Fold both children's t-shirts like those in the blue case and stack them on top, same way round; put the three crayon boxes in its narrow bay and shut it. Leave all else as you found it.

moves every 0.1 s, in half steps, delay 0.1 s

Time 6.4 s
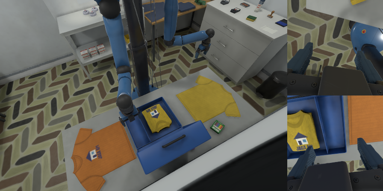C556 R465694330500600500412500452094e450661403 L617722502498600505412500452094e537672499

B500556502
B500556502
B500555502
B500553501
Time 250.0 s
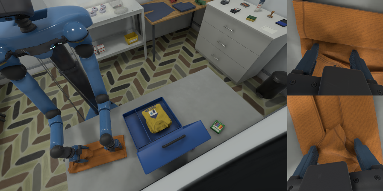C556 R370759292537593506516500401080e308715356 L423762301500600500402500483070e403705378

R495504525500524500500 L497504479500526500500
R496506527500524500500 L496504481499526502500
R496506527500524500500 L495504479499526502500
R496504527501524498500 L492504480499526502500
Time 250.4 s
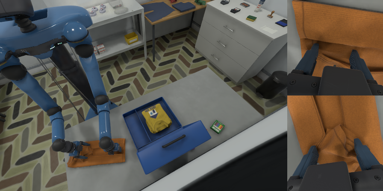C556 R369760297537593500500500400080e305717363 L423762297500600500400500499070e403703375

R497504529501524498500 L491504482499526502500
R497506529502524501500 L487504484500524500500
R497506529502524501500 L486504485500524500500
R499506530500524500500 L486504485499526502500
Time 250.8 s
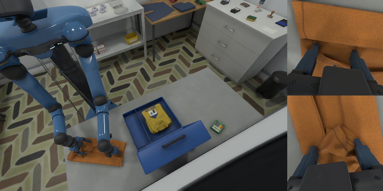C556 R369760303537593493481500402080e302720370 L420762293501600501402501517070e402700371

R498506532500524500500 L483504486501526503500
R498508532502524501500 L480504487501526503500
R499510533502524501500 L479504488499526502500
R499510533502524501500 L478504490499526502500
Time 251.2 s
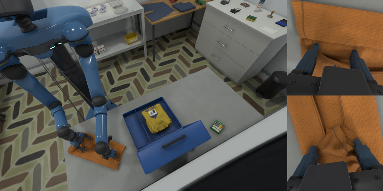C556 R368761310535593486463500407080e298722378 L417762290500600500407500536070e401697368

R498510535502524501500 L475504490500524500500
R498512535502524501500 L473504494502524501500
R500512536502524501500 L472504495501526503500
R500514536502524501500 L472504495499526502500
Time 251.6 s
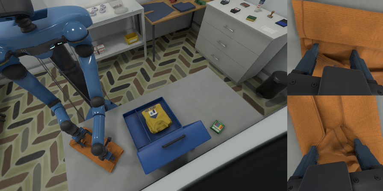C556 R368761317532592479447500415080e294722383 L412762289500600500415500552070e399697367

R501514534502524501500 L469504496500526500500
R500516536502524501500 L468506498502526501500
R500516536502524501500 L467506499501524503500
R500516536503524502500 L464504502501524503500
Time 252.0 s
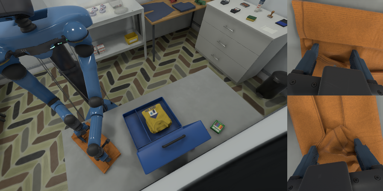C556 R368761325528592473430500429080e289722388 L405762288500600500428500569070e396697367

R500518536503524502500 L463506504502526501500
R500518536503524502500 L463506504502526501500
R500518536503524502500 L461506507502526501500
R500520536503524502500 L462506510502526501500
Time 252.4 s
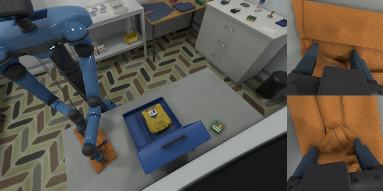C556 R368761332523592469419500441080e287722389 L398762288500600500440500580070e393698368

R500520536503524502500 L461504512501526503500
R498520535503522502500 L462504513501524503500
R494522534504516501500 L469506517502516501500
R490522532 L478506521
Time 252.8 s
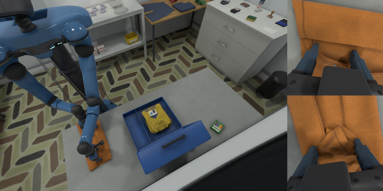C556 R368761339517592465410500456080e286722389 L390762291500600499456501590070e390700370

R489522527503502502500 L485504522502502501500
R489520519 L490506518
R492520512 L496506509
hold
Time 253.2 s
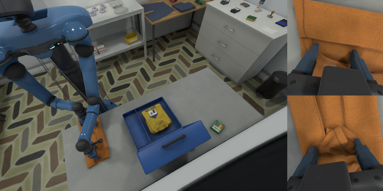C556 R367761343517592464409500458080e283722390 L387763294500600499457501590070e388704374

hold
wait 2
R492502504 L501502503
R491480506503498502497 L501496503
R493454500503496502500 L499490502
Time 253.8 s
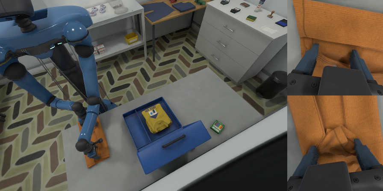C556 R366760344516592465409500458080e283722390 L387762295500600499457501590070e388704375

R491438496503492502495 L499484502
R488452489502484504500 L500480500
R488474482501474506500 L500480500
R487484469503472507500 L500480500
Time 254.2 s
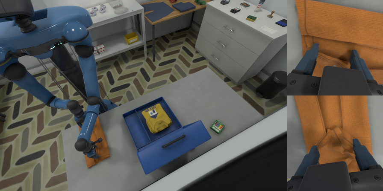C556 R364750343517593468413499452075e285722390 L387759295500600500457500590070e388704375

R485488461502472508495 L500482500
R487490455502470508500 L500482500
R489492449503470507500 L500482500
R488494446503472507500 L500484500501500503500
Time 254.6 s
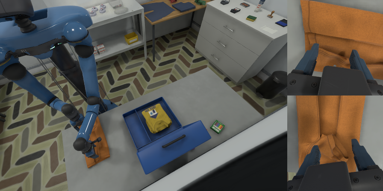C556 R361747335518595474426496433070e288723389 L387755295500600500457500590070e388704374

R490494443502472508495 L503486499499500504497
R493496442502470508500 L506490499498500503500
R496496442501470506497 L509494501498500503495
R500498447501472506500 L512494501498502506500
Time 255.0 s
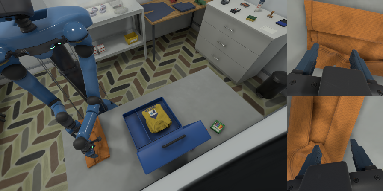C556 R359746322518596480443494418065e295722383 L388752295498600499457500590070e389704374

R504498452502472508500 L514492500498502506500
R510498456502470508500 L517492500498500506500
R515500460501470506496 L517494500498500506496
R517502464503472502500 L517496500498500503500
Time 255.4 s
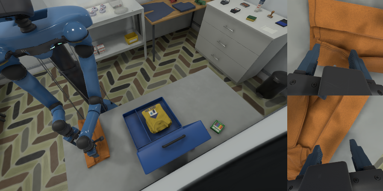C556 R361745310517598486466493406058e303720372 L391750295493600498458499591061e392704375

R519504465503472502500 L516496501498500503500
R521504466503470502500 L516496501498500503500
R521506466503470502500 L517496500499500504497
R521508466503470499500 L517498500499500504500
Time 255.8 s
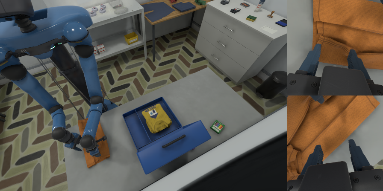C556 R365746303518598492485495401058e308718365 L394749295490599496458499591061e393704375

R522510464503470499497 L517498500498500503500
R522510464503472502500 L517498500497500505500
R524512465503472502500 L517498500498500506496
R524514465502470501500 L517498500499500504500
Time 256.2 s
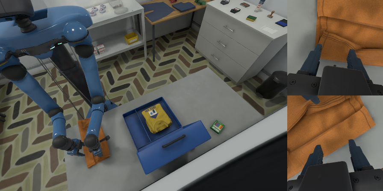C556 R370748295518598499508498400055e313714357 L398749294487599495458499591058e396704376

R524514465502470501497 L516500498498500503500
R525516464504470501500 L513506499498500503500
R526516465504472501500 L512510501
R521514473502478501500 L510510500
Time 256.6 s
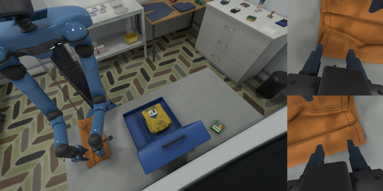C556 R375752287516598506531501405052e319707347 L402749294484598493458499591054e398704376

R515510481502484501500 L506508499
R507504490500492500500
hold
hold
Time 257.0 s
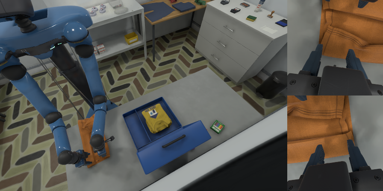C556 R379754283515598510543502410052e323702342 L403751294483598493458499591054e399704376

hold
hold
hold
R501504498499500502500 L500506500501498498500
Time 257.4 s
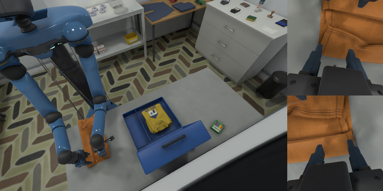C556 R379754283515598509543502410052e323702342 L403751294483598493458499591054e399704376

R499508497498498503500 L500514500502498497500
R498514496497498505500 L498522499503498492500
R499518494496498507500 L498526499503498492500
R499520494494496508500 L498528499503496492500
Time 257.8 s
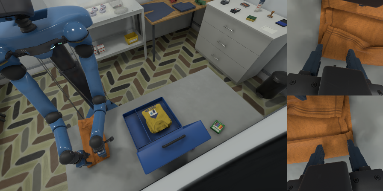C556 R379757282512599508544502410052e324702342 L403755294487599495456499590054e398704375

R499518494493496507500 L499528497501496491500
R501516496494498505500 L499522497501498491500
R499510497497500505500 L500516500
R498504499 L500508500501500498497
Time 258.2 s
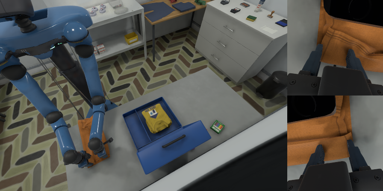C556 R378761280506600503546500411052e326701342 L403761293493600497455500589054e396704375

L499502502501500498500
hold
R500500500 L500500500500500500508
hold
